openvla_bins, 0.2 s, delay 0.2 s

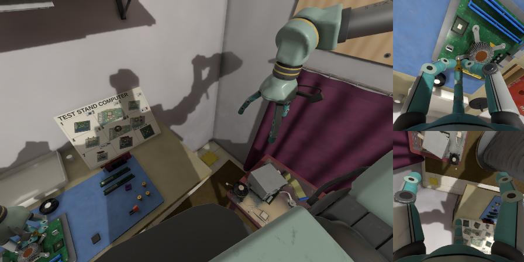R 220 -35 496, 0 70 71, -90 31 -31, 142, tips 0 -82 147, 71 41 147, -71 41 147. L -530 334 511, -1 70 71, 15 70 -69, 10, tips 0 13 146, 12 -6 146, -11 -6 145. Base. Camera 1473, 0 -70 -71

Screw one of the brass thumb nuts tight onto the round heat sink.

128 128 128 128 128 128 255 128 128 128 128 128 128 128 128 128 128 131 131 128 128 128 0 128 128 128 128 128 128 128 128 128 128 128 128
